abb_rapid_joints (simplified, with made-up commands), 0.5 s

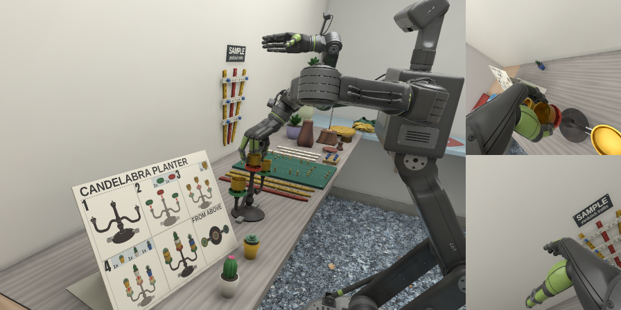R joints 67 34 -26 130 31 -89 115, 505 -123 570, 62 75 -23, 78 -61 13, 96, tips 15 -12 123, 21 106 124, 4 106 125, -13 107 122, -28 104 102. L joints 97 35 -107 113 57 -92 117, 486 162 201, -1 1 -100, -81 -59 0, 39, tips 16 -19 124, 24 -72 125, 6 -74 125, -9 -40 63, -21 -39 57. Torso joints 448. Base. Camera 296 1258 545, 22 -93 -29, -96 -26 9
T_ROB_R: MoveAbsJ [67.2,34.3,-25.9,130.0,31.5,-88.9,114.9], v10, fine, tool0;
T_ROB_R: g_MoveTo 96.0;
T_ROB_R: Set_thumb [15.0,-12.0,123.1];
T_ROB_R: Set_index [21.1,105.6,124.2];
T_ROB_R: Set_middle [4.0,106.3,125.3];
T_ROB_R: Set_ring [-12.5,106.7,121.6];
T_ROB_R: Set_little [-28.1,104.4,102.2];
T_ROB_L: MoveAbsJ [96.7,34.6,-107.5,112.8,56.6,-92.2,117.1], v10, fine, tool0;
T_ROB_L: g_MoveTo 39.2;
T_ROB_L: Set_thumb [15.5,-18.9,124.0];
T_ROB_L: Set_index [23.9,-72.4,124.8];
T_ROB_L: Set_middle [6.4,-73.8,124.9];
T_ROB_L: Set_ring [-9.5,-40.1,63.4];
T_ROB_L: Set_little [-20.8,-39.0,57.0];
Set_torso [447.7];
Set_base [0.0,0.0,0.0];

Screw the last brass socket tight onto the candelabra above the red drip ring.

T_ROB_R: MoveAbsJ [67.2,34.3,-26.0,129.8,31.4,-88.8,114.9], v10, fine, tool0;
T_ROB_L: MoveAbsJ [102.6,50.9,-115.3,116.3,58.1,-48.7,57.9], v150, fine, tool0;
T_ROB_L: g_MoveTo 24.0;
T_ROB_L: Set_thumb [17.2,-43.2,118.0];
T_ROB_L: Set_index [22.6,-59.1,122.0];
T_ROB_L: Set_middle [6.2,-60.8,121.0];
T_ROB_L: Set_ring [-9.9,-40.1,58.3];
T_ROB_L: Set_little [-20.5,-39.5,53.4];
Set_base [0.1,0.0,0.0];
